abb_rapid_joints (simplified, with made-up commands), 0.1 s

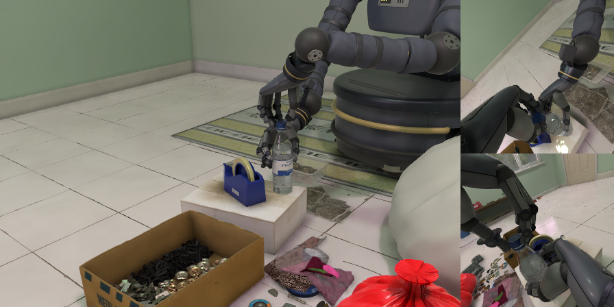R joints 36 -7 -61 52 -28 -27 134, 630 180 181, 32 78 -53, 93 -38 1, 43, tips 16 17 124, 21 74 125, 4 76 125, -12 73 122, -28 89 109. L joints 52 25 -35 63 75 -83 -62, 625 179 275, 0 1 -100, -20 98 0, 17, tips 16 -30 124, 21 -61 125, 4 -63 125, -13 -57 122, -28 -60 109. Torso joints 101. Camera 1215 1123 622, -40 -85 -36, -90 44 -4
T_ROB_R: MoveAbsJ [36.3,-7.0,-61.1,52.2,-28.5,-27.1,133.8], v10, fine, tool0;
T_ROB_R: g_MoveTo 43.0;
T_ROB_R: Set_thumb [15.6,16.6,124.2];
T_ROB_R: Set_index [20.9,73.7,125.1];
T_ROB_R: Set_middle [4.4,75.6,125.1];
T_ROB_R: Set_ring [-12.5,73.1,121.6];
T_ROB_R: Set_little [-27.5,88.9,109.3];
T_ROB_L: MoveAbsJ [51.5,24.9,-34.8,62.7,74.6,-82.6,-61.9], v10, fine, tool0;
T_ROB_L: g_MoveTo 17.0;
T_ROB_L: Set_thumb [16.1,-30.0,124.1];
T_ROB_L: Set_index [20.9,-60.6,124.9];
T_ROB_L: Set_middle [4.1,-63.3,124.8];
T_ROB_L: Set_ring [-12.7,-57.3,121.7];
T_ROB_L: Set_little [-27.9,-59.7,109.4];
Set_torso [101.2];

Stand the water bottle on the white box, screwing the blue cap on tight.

T_ROB_R: MoveAbsJ [36.2,-6.9,-61.2,52.2,-28.4,-27.0,133.8], v30, fine, tool0;
T_ROB_R: g_MoveTo 28.5;
T_ROB_R: Set_thumb [14.3,41.4,118.3];
T_ROB_R: Set_index [20.1,61.0,123.0];
T_ROB_R: Set_middle [4.0,68.1,123.3];
T_ROB_R: Set_ring [-12.7,70.1,120.6];
T_ROB_R: Set_little [-27.5,89.0,109.5];
T_ROB_L: MoveAbsJ [55.4,22.6,-36.2,54.6,77.4,-87.8,-74.4], v400, fine, tool0;
T_ROB_L: g_MoveTo 2.1;
T_ROB_L: Set_thumb [14.1,-52.9,116.1];
T_ROB_L: Set_index [20.1,-50.9,121.3];
T_ROB_L: Set_middle [4.8,-51.2,119.9];
T_ROB_L: Set_little [-28.0,-59.6,109.4];
